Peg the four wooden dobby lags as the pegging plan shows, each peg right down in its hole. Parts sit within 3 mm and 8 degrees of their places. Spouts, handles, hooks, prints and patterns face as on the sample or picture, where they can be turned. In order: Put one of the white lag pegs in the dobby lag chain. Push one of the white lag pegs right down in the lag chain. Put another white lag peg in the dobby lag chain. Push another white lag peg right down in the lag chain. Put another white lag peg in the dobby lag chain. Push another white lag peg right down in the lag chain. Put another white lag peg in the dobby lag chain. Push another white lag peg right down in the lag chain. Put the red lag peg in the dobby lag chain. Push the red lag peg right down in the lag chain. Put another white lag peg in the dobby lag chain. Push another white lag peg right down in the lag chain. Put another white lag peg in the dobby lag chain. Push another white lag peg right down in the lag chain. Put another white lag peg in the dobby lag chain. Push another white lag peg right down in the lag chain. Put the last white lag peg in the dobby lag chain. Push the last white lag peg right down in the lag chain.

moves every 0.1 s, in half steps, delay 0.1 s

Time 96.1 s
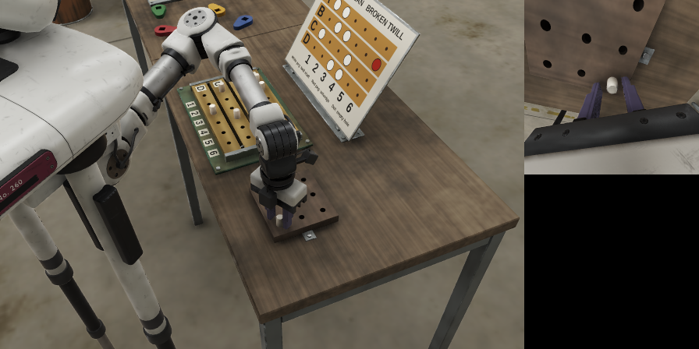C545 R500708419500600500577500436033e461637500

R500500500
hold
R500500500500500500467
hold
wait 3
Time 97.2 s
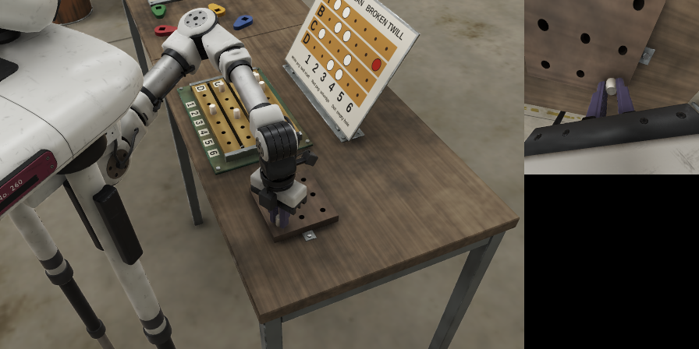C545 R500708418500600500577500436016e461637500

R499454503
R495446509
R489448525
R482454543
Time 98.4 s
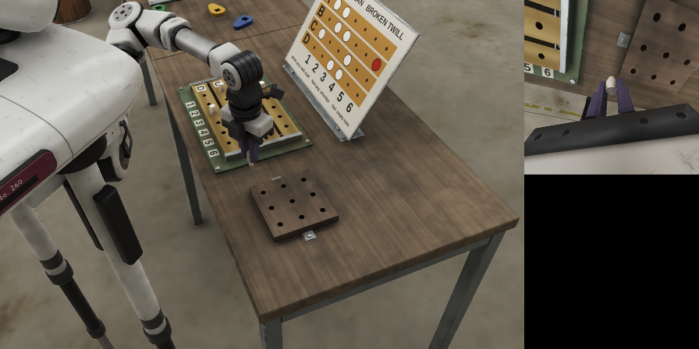C545 R484692456500600499577499436016e418639516

R458500596
R459502598
R457502599
R456502597e413516483
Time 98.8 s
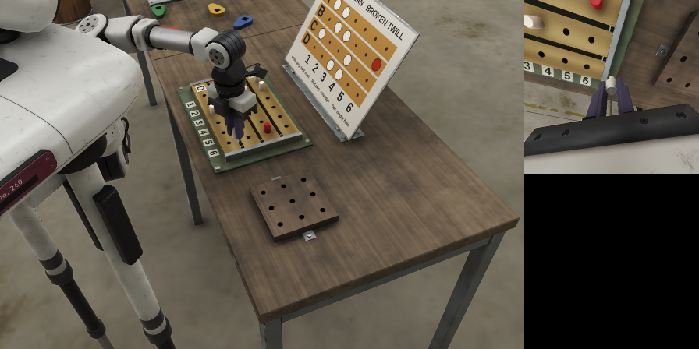C545 R477692475500600499577500436016e396646516

R456502597e418490474
R457502594e426486472
R460512586e442506478
R468524574e456518485
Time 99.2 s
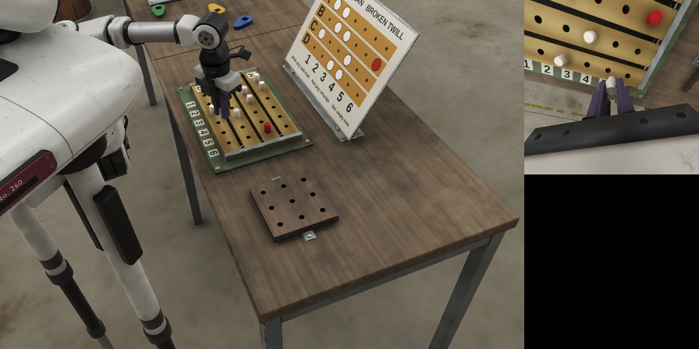C545 R466692498500600500577500436016e379646511

R478528552e472520491
R487526530
R495516513
hold
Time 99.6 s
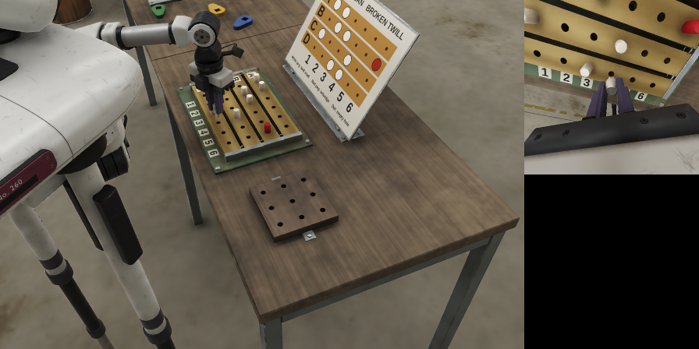C545 R462698508500600500577500436016e372651509

hold
hold
hold
R501512497
R501524497
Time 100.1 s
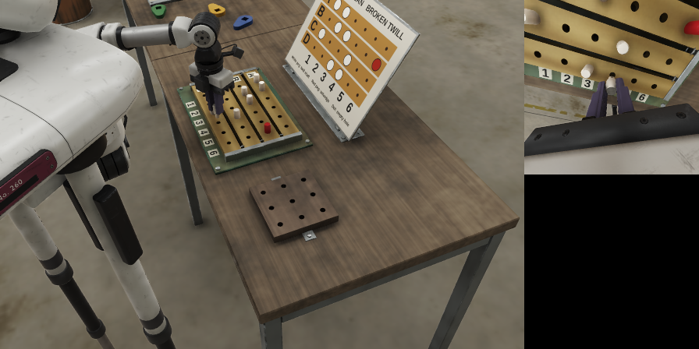C545 R462698508500600500577500436016e372651509

R501526497
R500520500
R500522500
R500528500
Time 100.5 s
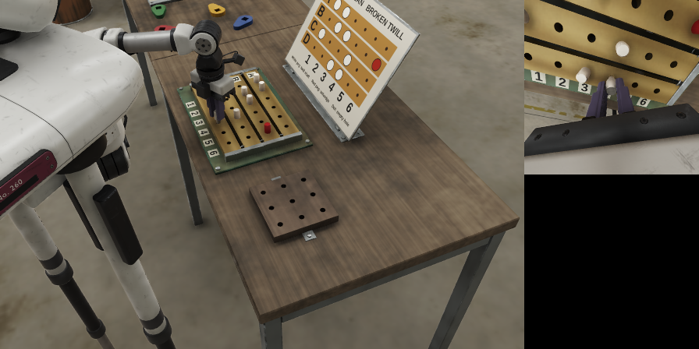C545 R462703508500600500577500436016e372653509

R500538500
R500540500
R500524500
R500506500
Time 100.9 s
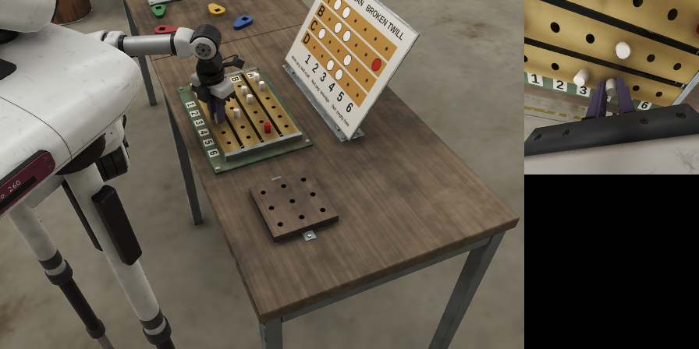C545 R462706508500600501577500436017e371655509

R500500500
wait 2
R500500500500500500510
R500500500500500500508
hold
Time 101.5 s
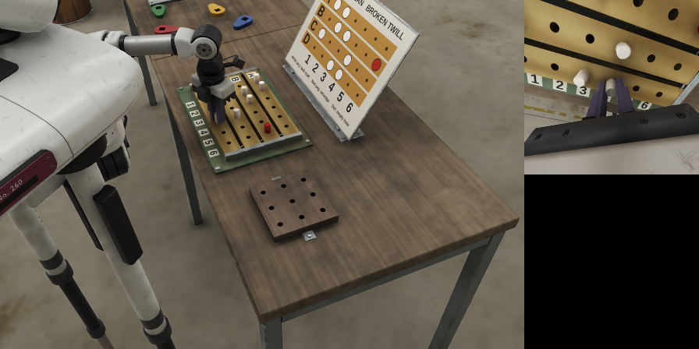C545 R462706508500600500577500436016e372654509

hold
hold
hold
R498484501
R498458501
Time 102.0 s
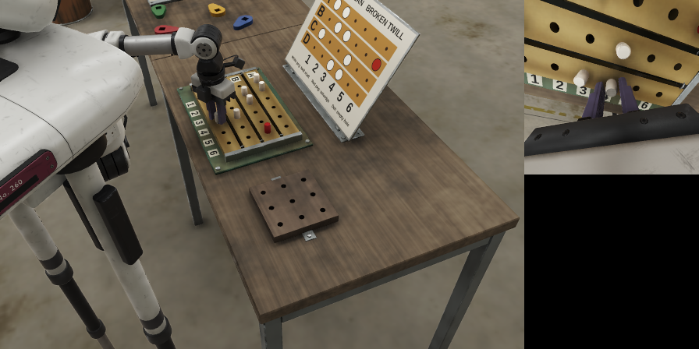C545 R462706508500600500577500436024e372654509

R498452501500500500476
R500472500
R500494500
hold
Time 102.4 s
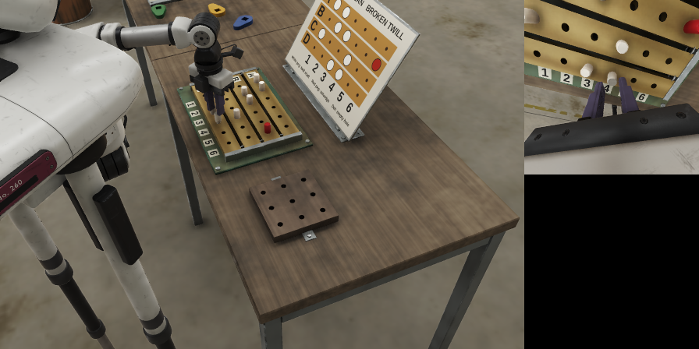C545 R462698508500600500577500436024e372651509

hold
hold
R500506500
R500514500
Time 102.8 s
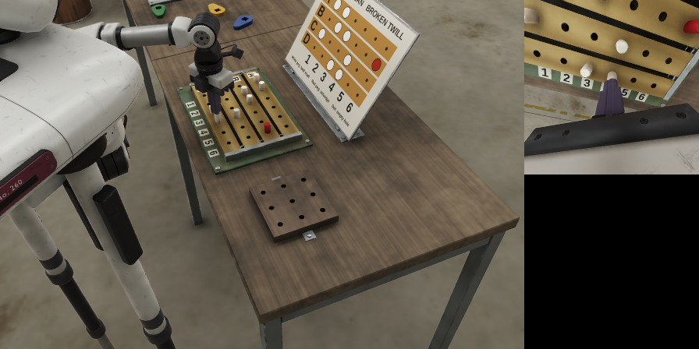C545 R462698508500600500577500436000e372651509

R500520500
R500526500
R500536500
R500548500
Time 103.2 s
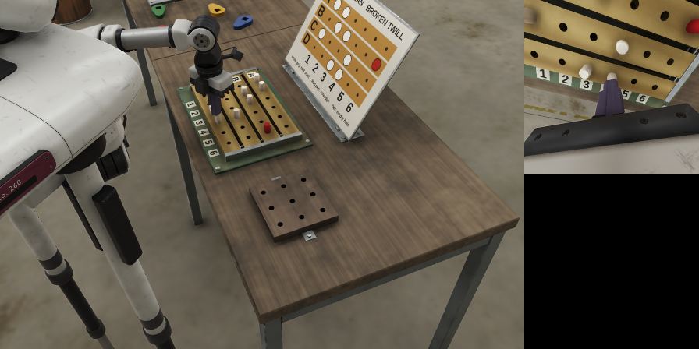C545 R462700508500600501577500436000e371652509

R501550502
R501544502
R501534502
R501514502
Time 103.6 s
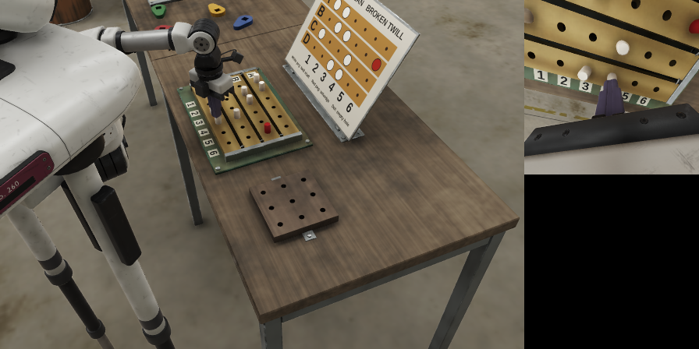C545 R462702508501600501577500436000e371653509

R500504500
R500502500
hold
hold
R501488502
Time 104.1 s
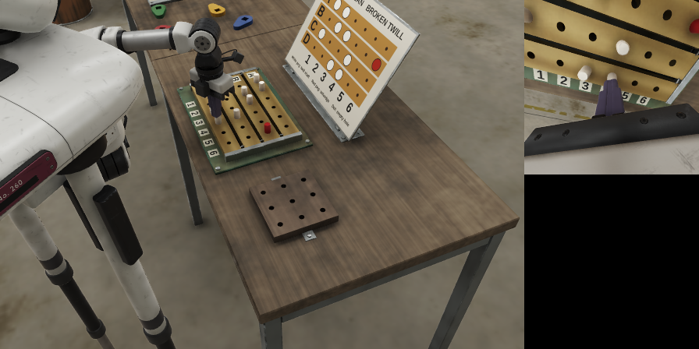C545 R462701508500600500577500436000e371652509

R500468500500500500533
R492444493
R485430482
R477428473e480438476
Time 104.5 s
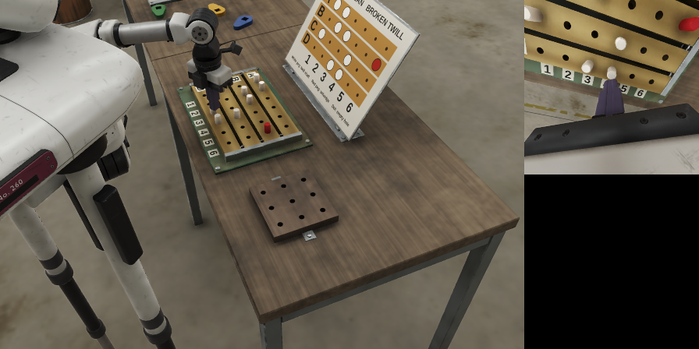C545 R461693507500600500577500436000e371649509

R474436468e473434470
R476454471e478458475
R484474479
R491490489
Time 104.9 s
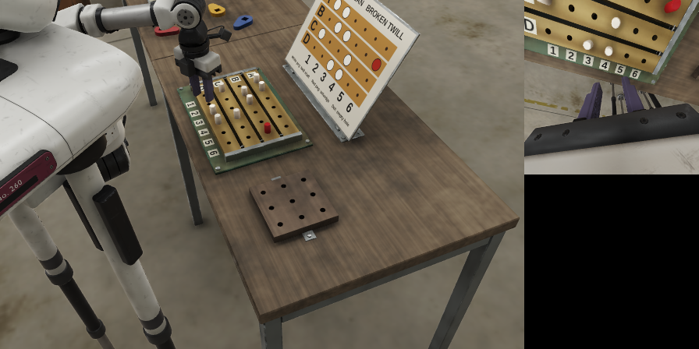C545 R456681500500600501577500436033e366638503

hold
hold
hold
hold
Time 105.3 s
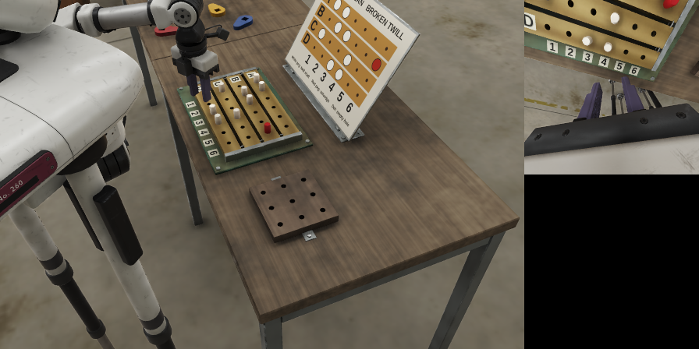C545 R455680500500600500577500436033e365637503

hold
hold
hold
hold
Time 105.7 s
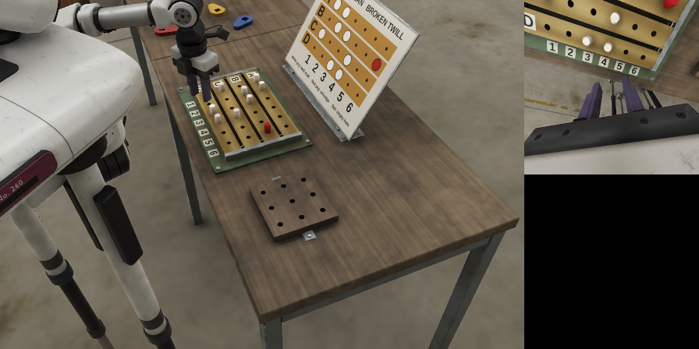C545 R455680500500600500577500436033e366637503

hold
hold
hold
hold
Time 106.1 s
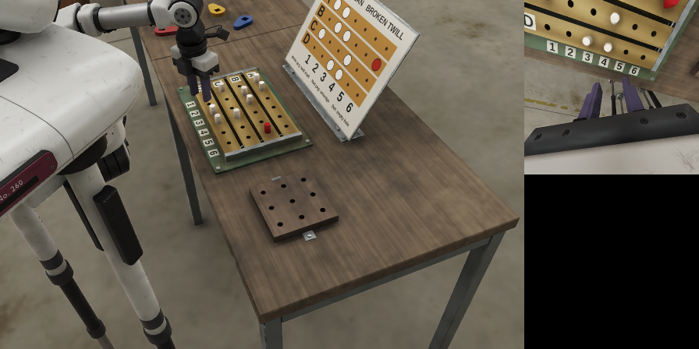C545 R455680500500600500577500436033e366637503

done
